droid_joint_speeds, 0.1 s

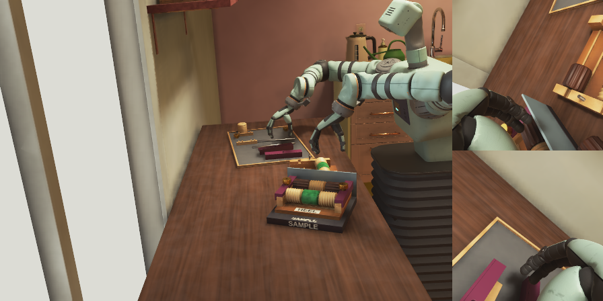R joints 84 60 -69 117 78 -85 107, 527 -109 90, 0 14 -99, 100 2 1, 55, tips 13 6 105, 20 73 106, 5 73 105. L joints 95 108 -75 138 106 -74 60, 400 300 159, -9 13 -99, -95 27 12, 61, tips 13 -2 105, 18 -76 106, 3 -76 105. Torso joints 209. Base. Camera 598 1672 625, 8 -95 -31, -100 -5 -8

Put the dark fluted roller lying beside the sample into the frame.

[0.05, 0.23, -0.09, -0.44, 0.15, -0.13, -0.85, 0.32, 0.000, 0.000, 0.000, 0.000, 0.000, 0.000, 0.000, 0.000, 0.000, -0.45, -0.12, -0.22, 0.21, -0.80, 0.40, 0.10, 0.23, 0.000, 0.000, 0.000, 0.000, 0.000, 0.000, 0.000, 0.000, 0.000, 0.000, 0.000, 0.000, 0.00]
